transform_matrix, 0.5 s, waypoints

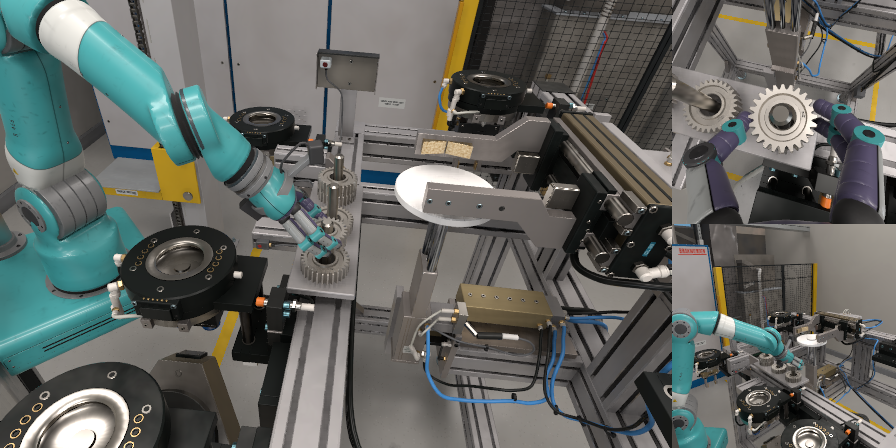R 322 -360 115, 61 -34 -71, -48 -88 0, 52, tips 0 -35 122, 10 32 123, -10 32 123. Camera 28 -703 471, 54 59 -60, 76 -64 6
matrix: 0.628 -0.479 0.614 0.322 -0.338 -0.878 -0.339 -0.360 0.701 0.005 -0.713 0.115; gripper: 0.052; thumb: 0.000 -0.035 0.122; index: 0.010 0.032 0.123; middle: -0.010 0.032 0.123

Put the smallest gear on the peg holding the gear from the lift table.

matrix: 0.628 -0.479 0.614 0.322 -0.338 -0.878 -0.339 -0.359 0.701 0.006 -0.713 0.084; gripper: 0.037; thumb: 0.000 -0.003 0.112; index: 0.010 0.003 0.115; middle: -0.010 0.004 0.115
